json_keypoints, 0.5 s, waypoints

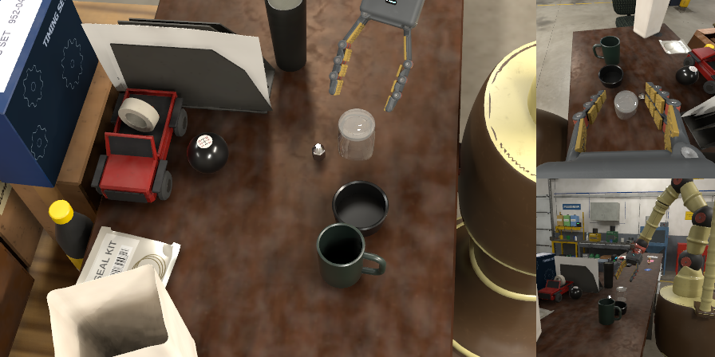R 386 54 137, 23 75 -62, 97 -24 7, 80. Camera 341 805 1149, 15 -49 -86, -98 -15 -9
{"arm": {"points": [358.6, -36.0, 211.5, 337.3, 66.0, 133.7, 434.6, 42.4, 140.8]}}

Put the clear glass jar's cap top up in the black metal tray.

{"arm": {"points": [357.8, -38.9, 208.6, 337.7, 61.7, 128.7, 434.9, 37.5, 136.9]}}
